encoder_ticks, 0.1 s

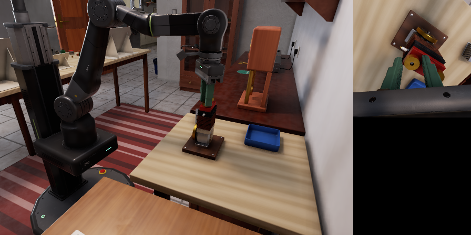R joints -13 37 49 0 94 149, 641 69 192, 0 0 -100, -70 72 0, 31. Torso joints 258. Base. Camera 871 -540 448, -43 78 -45, 87 49 2
1899,2465,2606,2049,3119,3741,31,258,0,0,2048

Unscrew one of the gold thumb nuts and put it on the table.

1899,2465,2607,2049,3118,3740,0,258,0,0,2048
